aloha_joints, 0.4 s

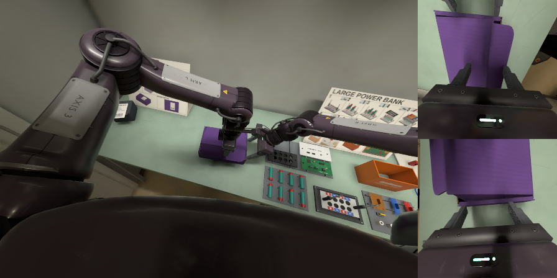R joints 88 53 -122 98 -35 13 50, 467 -168 72, 4 48 -87, 100 -8 0, 90. L joints 99 1 -114 93 -66 2 87, 430 -48 145, 10 0 -100, -99 8 -10, 70. Torso joints 822. Base. Head 6 58. Camera 123 4 698, 52 5 -85, 10 -100 0
[1.728, 0.024, -1.989, 1.628, -1.155, 0.032, 1.516, 0.64, 1.528, 0.920, -2.124, 1.707, -0.607, 0.229, 0.873, 0.82, 0.822, 0.000, 0.000, 0.000, 0.099, 1.021]

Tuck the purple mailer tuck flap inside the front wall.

[1.719, 0.004, -2.037, 1.765, -1.124, -0.256, 1.663, 0.51, 1.519, 0.905, -2.129, 1.693, -0.609, 0.221, 0.876, 0.82, 0.821, 0.000, 0.000, 0.000, 0.097, 1.020]
